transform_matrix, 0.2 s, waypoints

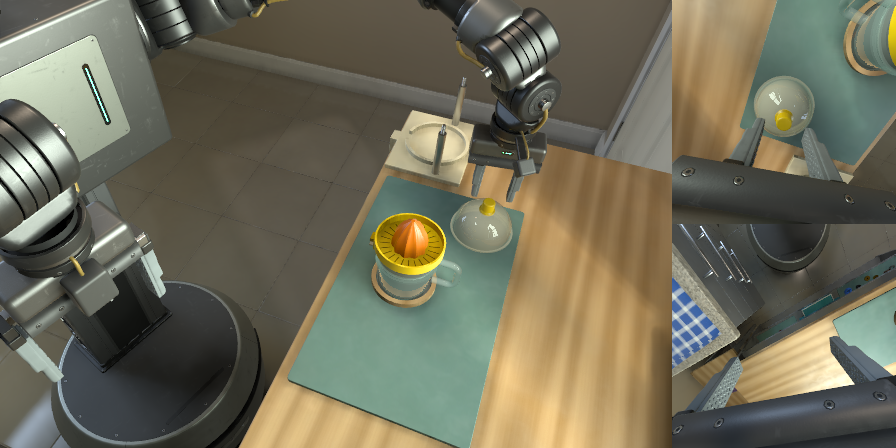R 457 -136 307, 0 0 -100, 0 100 0, 110. L 608 466 116, 0 0 -100, -90 -43 0, 48. Base. Camera 803 -196 762, -42 51 -76, 77 63 0
right matrix: -1.000 0.000 0.000 0.457 0.000 1.000 0.000 -0.136 0.000 0.000 -1.000 0.307; gripper: 0.110
left matrix: 0.430 -0.903 0.000 0.608 -0.903 -0.430 0.005 0.466 -0.004 -0.002 -1.000 0.116; gripper: 0.048
base: 0.000 0.000 0.000

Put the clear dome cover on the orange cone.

left matrix: 0.430 -0.903 0.003 0.607 -0.903 -0.430 -0.001 0.466 0.002 -0.002 -1.000 0.085; gripper: 0.035
base: 0.001 0.000 0.000
